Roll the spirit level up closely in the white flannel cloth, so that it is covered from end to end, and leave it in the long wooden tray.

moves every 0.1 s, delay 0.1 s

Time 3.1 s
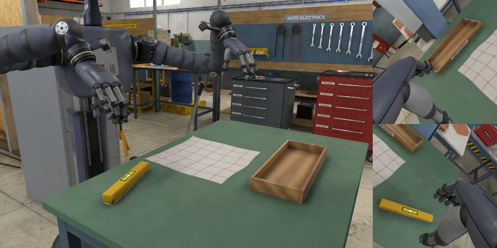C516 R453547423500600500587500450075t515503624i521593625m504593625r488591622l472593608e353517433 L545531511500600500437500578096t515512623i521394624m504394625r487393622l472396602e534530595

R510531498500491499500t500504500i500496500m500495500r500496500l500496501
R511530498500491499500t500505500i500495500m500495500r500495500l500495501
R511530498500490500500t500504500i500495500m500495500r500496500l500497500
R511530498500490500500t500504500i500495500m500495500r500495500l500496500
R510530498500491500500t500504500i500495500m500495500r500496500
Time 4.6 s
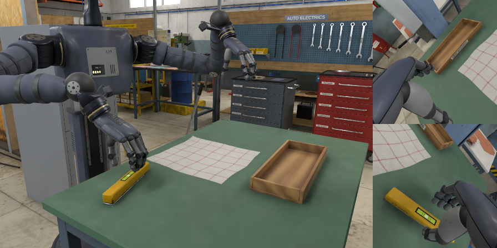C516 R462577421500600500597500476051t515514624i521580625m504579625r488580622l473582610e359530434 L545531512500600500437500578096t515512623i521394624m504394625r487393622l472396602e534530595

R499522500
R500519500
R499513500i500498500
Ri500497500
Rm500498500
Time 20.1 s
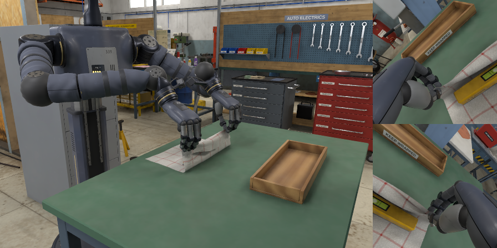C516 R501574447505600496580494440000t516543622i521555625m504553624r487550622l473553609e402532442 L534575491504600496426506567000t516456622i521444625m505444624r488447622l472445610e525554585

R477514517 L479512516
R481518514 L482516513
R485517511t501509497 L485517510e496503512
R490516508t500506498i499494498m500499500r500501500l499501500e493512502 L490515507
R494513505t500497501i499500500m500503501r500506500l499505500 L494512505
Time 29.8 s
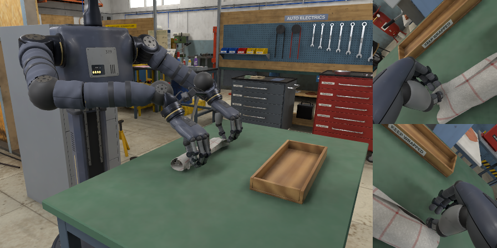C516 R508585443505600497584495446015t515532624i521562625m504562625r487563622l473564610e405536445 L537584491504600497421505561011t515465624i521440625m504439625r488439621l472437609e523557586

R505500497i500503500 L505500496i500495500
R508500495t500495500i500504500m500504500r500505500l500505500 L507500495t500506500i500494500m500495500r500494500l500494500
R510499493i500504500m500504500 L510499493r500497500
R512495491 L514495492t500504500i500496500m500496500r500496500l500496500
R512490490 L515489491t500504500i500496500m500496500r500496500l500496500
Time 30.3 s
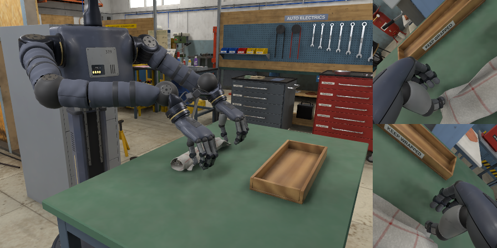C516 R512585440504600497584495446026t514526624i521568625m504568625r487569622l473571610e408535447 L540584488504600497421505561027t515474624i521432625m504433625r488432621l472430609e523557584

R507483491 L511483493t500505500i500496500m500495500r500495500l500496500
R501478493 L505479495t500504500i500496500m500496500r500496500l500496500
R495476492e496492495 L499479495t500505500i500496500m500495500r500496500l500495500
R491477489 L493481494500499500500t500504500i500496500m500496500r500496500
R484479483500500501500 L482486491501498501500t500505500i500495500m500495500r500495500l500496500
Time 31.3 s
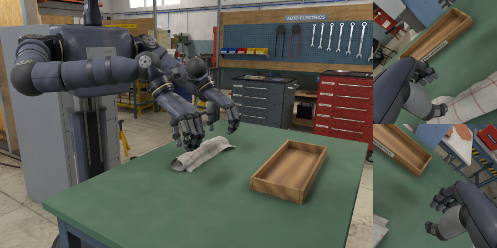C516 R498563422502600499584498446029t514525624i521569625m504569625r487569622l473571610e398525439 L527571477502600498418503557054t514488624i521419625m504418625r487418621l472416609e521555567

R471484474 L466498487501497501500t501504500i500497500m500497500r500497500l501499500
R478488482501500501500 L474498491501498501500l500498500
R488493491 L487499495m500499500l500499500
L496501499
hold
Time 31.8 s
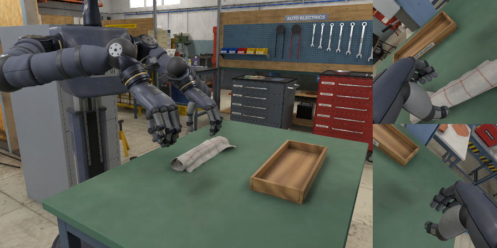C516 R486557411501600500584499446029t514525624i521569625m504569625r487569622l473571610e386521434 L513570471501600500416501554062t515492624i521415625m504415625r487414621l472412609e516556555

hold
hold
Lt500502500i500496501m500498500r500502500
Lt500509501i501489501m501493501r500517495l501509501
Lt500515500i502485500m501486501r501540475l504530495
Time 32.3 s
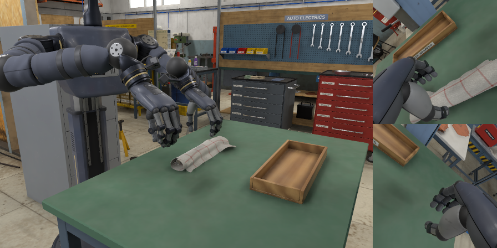C516 R486557412500600500584500446029t514525624i521569625m504569625r487569622l473571610e386521434 L513571472500600500416501555066t515493624i521412626m504413626r487416621l472413609e516556555

Lt500516499i502488499m502483500r502540457l507548472
Lt500511498i502491498m502487499r499523455l505535456
Lm501493499r501506472l501514459
Ll500499480
Lr501499497l500499493
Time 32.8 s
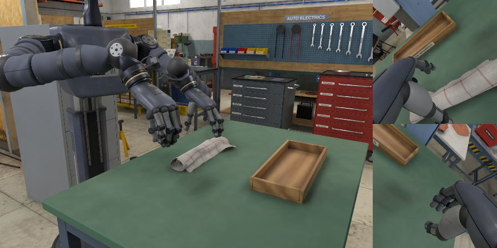C516 R486557412500600500584500446029t514525624i521569625m504569625r487569622l473571610e386521434 L513571472500600500416500555096t515512623i524395624m506394626r490460568l478461564e516556555

Lt500499500i500502501r500500498
L500503500t500492502i500506502m500504500r500500498l501500498
L500507500500501500500t500497501i500504501r500500499
L500508500t500492502i500501500
L500507500500501500500t500485502i500502500m500505500r500500497l500500497
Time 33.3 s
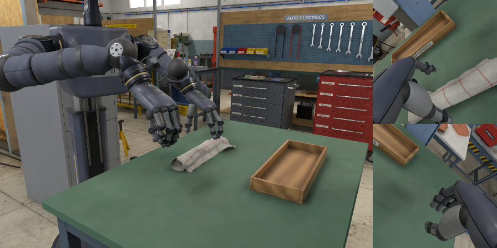C516 R486557412500600500584500446029t514525624i521569625m504569625r487569622l473571610e386521434 L513573472500600500417500555093t515508624i524401626m506397626r490460566l479461559e516557556

L500507500t500498500i500499499m500504500r500500501l500501500
L500508501500501500500t500501499m500504500
L500508501i500496498m500503500r500500502l500500502
L500507500500501500500t500499499i500501498m500505500
L501507500500501500500t500499500i500496499m500501500
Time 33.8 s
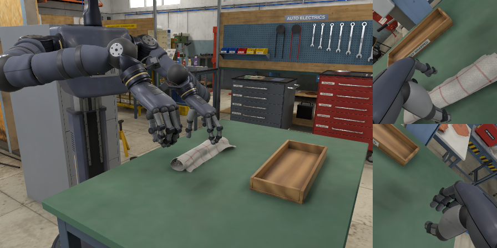C516 R486557412500600500584500446029t514525624i521569625m504569625r487569622l473571610e386521434 L513576472500600500417500556083t515502625i523405627m506403626r490460566l479461560e516559557

L500508500500501500500t500491501i500498499m500504500r500500498l500500498
L500508500500501500500t500496500i501500499m500504500r500500499l501500500
L500508500500501500500i500508499m500505500r500500501
L500508501500501500500t500500499i500508499m500504500r500500501l500500501
L500509501t500498500i500508500m500505500
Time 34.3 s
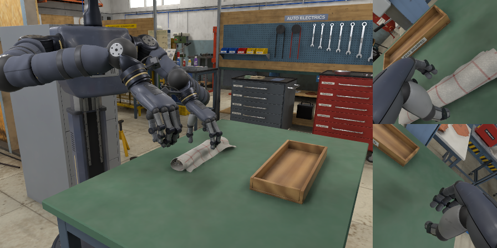C516 R486557412500600500584500446029t514525624i521569625m504569625r487569622l473571610e386521434 L513581472500600500419500558073t515496625i524407626m506409626r490460566l479461559e515560559

L500510500t500496500i500504500m500504500
L500511500i500501500m500502500
L500511500t500488500i500505500m500505499r500500498l501500498
L500511500t500496500i500504500m500503500r500499500l501500500e500501504
Lt500494500i500504500m500504500r500500499l500500499
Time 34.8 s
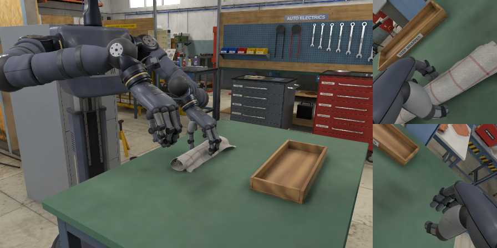C516 R486557412500600500584500446029t514525624i521569625m504569625r487569622l473571610e386521434 L513587472500600500419500559057t515488625i523416626m506416625r490460565l479461559e514562561

R500500500 Lt500502500i500500499m500500501r500500501l500500501
L499500500t500501500i500501500m500501500
Lt500493500i500508500m500509500
Lt500489499i500512500m500512499
Lt500489500i500512500m500512500
Lt500489500i500512500m500512500
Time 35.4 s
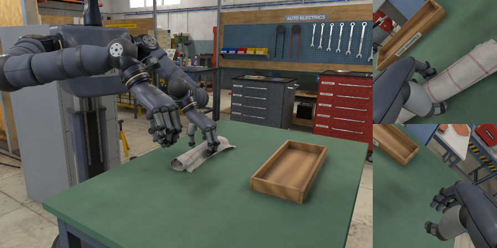C516 R486557412500600500584500446029t514525624i521569625m504569625r487569622l473571610e386521434 L513588472500600500419500558041t515481625i523425625m506425625r490460566l479461560e514562562

Lt500490500i500511500m500511500
Lt500495500i500507500m500506500
Lt500491498i499506498m500505498
Lt501478494i498512496m500511495r500500498l500500498
Lt503469490i498516495m499516494r500500497l501500497
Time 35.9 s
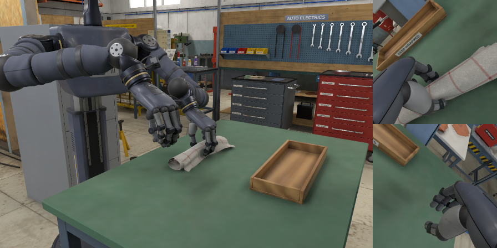C516 R486557412500600500584500446029t514525624i521569625m504569625r487569622l473571610e386521434 L513588472500600500419500558029t515478626i524433627m506433627r490460566l479461560e514562561

Lt503466488i498518494m499517493r500500497
Lt503467489r500500497l501499497
Lr500500497
Lr500500497l500500498
Lr500500497l500500498
Ll500500498
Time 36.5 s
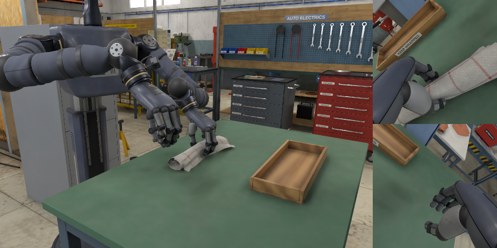C516 R486557412500600500584500446029t514525624i521569625m504569625r487569622l473571610e386521434 L513588472500600500419500558029t515477625i524434626m506433626r490460561l479460555e514562561

Lr500499497l500499498
Ll500499498
hold
Lr499499499l500499499
hold
L500499500r499499499
L500493500r500498499
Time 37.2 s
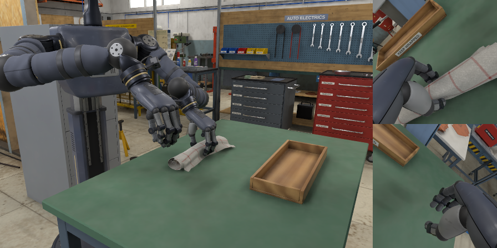C516 R486557412500600500584500446029t514525624i521569625m504569625r487569622l473571610e386521434 L513588472500600500419500558029t515477625i524434626m506433626r490459557l478459551e514562561

L500485500
L500476500
L500470500i497517495
L501466500
L504466499
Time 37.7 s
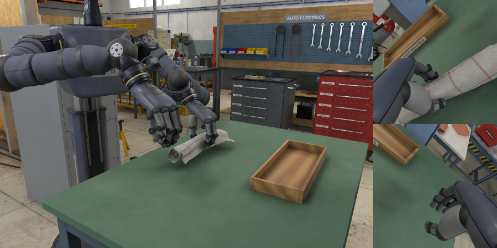C516 R486557412500600500584500446029t514525624i521569625m504569625r487569622l473571610e386521434 L513579472500600500419500558029t515477625i524434626m506433626r490457556l478458551e516559559

L514470496
L526477493
L536487490
L541496489500499500500e509486499
L544500488
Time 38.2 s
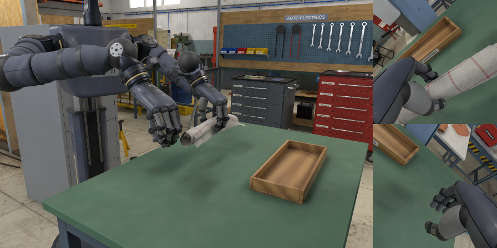C516 R486557412500600500584500446029t514525624i521569625m504569625r487569622l473571610e386521434 L523566469500600500419500558029t515477625i524434626m506433626r490457556l478458551e519552555

L544500488
L543500488499499500500
L543500488499498499500
L543501487
L542501487
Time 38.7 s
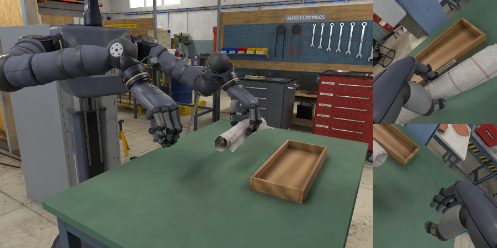C516 R487557412500600500584500446029t514525624i521569625m504569625r487569622l473571610e386521434 L545567463499600500418499557029t515477625i524434626m506433626r490457556l478458551e522546552

L537500490500499500500
L530499492
L516499495
hold
hold
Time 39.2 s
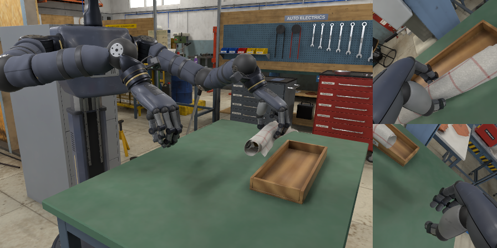C516 R487557411500600500584500446029t514525624i521569625m504569625r487569622l473571610e386521434 L565568457499600500417499556029t515477625i524434626m506433626r490457556l478458551e521539545

hold
hold
L500499500
hold
hold
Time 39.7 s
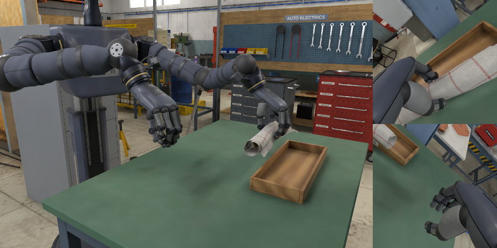C516 R487557411500600500584500446029t514525624i521569625m504569625r487569622l473571610e386521434 L565568457500600500417500556029t515477625i524434626m506433626r490457556l478458551e521539545

B505500500
B517500500
B530500500
B536500500
B531500500
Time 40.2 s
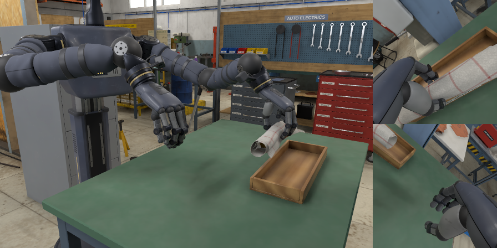C516 R492556405501600500584499446029t514525624i521569625m504569625r487569622l473571610e391521429 L570567450500600500417500556029t515477625i524434626m506433626r490457556l478458551e525539540

B518500500
hold
hold
hold
hold
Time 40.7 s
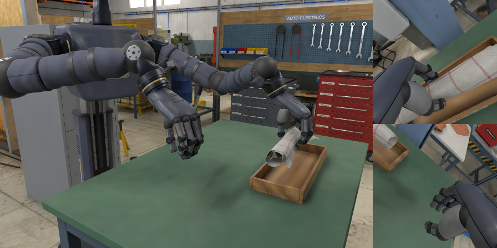C516 R497558398500600500584500446029t514525624i521569625m504569625r487569622l473571610e394521422 L575569443499600501417499556029t515477625i524434626m506433626r490457556l478458551e532540535

hold
L503502494500500500500
hold
hold
hold
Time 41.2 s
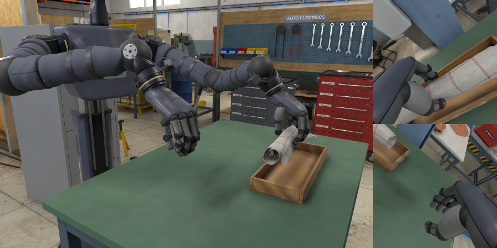C516 R497558399500600500584500446029t514525624i521569625m504569625r487569622l473571610e396521423 L575569444500600500417500556029t515477625i524434626m506433626r490457556l478458551e531539534

R496495504 L496494504
hold
hold
hold
hold
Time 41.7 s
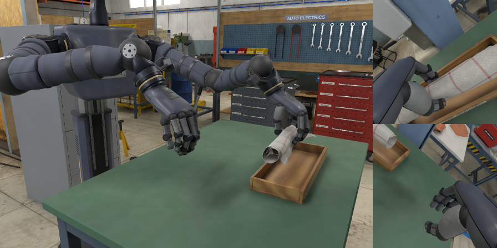C516 R496557399500600500584500446029t514525624i521569625m504569625r487569622l473571610e396521423 L574568444500600500417500556029t515477625i524434626m506433626r490457556l478458551e531539534

L499497502
hold
hold
R500501500
hold
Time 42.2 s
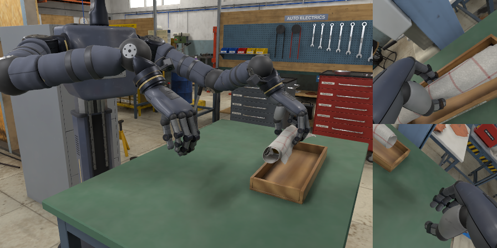C516 R496557399500600500584500446029t514525624i521569625m504569625r487569622l473571610e396521423 L574568445500600500417500556029t515477625i524434626m506433626r490457556l478458551e531539534

hold
L502506500
L505516499
L506522498
L505522498
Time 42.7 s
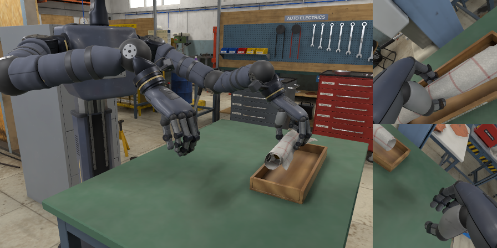C516 R496557400500600500584500446029t514525624i521569625m504569625r487569622l473571610e396521423 L576573444500600500417500556029t515477625i524434626m506433626r490457556l478458551e530540533

L503519499
L501516500
L500514500
L500514499500501500500
L500508499t502476493i499511497m500510496r500501502l500500501
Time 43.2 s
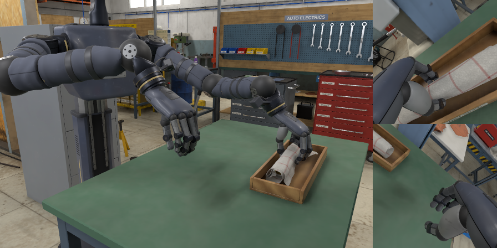C516 R496557400500600500584500446029t514525624i521569625m504569625r487569622l473571610e396521423 L577583444500600500417500556029t515477625i524434626m506433626r490457556l478458551e528544533

Lt501493498i500499499m500499498r500501504l501503503
Lt500505499i500490499m500491499r500503507l501502507
Lt500508499i500490499m500490499r500502507
L500499501t500509500i500491500m500491500r500501505l500500504
Lt500504500i500497500m500497500
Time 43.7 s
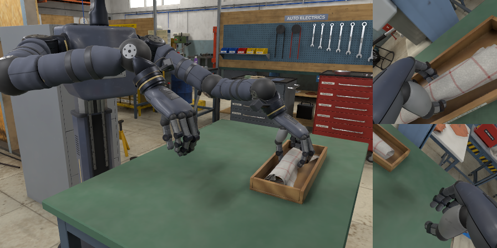C516 R496557400500600500584500446029t514525624i521569625m504569625r487569622l473571610e396521423 L577585443500600500417500556043t515482624i524424625m507424625r490460564l479461558e528544532

Lr500500502l500500501
Li500501500
hold
Lt500499500
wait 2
L500489500
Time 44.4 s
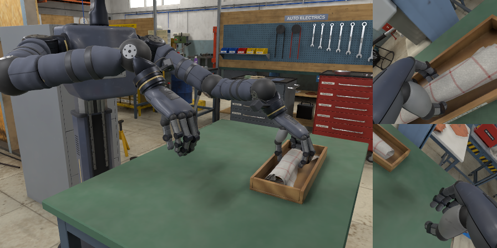C516 R496557400500600500584500446029t514525624i521569625m504569625r487569622l473571610e396521423 L577585443500600500417500556046t515484624i524423625m507422625r490460566l478461559e528544533

L499477501
L498468502
L495464503
L487461508
L479460514e510495515
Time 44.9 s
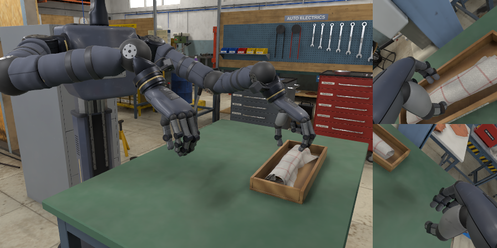C516 R496557400500600500584500446029t514525624i521569625m504569625r487569622l473571610e396521423 L575570445500600500417500556046t515484624i524423626m507422625r490460566l478461559e530541533

L473461519500500500500e511496517
L471464520
L475470517
L481478513
L489488507
